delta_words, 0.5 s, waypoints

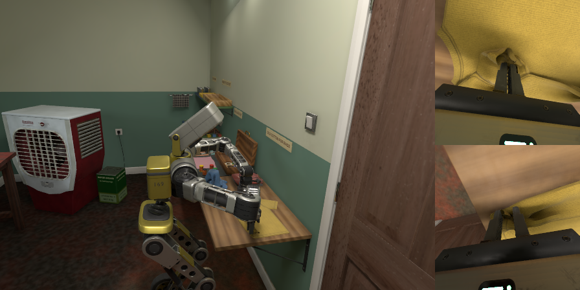R 181 794 1111, 0 100 0, -21 0 98, 21. L 177 794 1350, 0 100 0, 21 0 -98, 4. Base. Camera 1570, 1 31 95, 100 -3 0

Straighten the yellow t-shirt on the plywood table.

R right 48 up 5 away 8 tipleft 2 L right 56 up 4 away 12 tipleft 2 open 3 B500500500
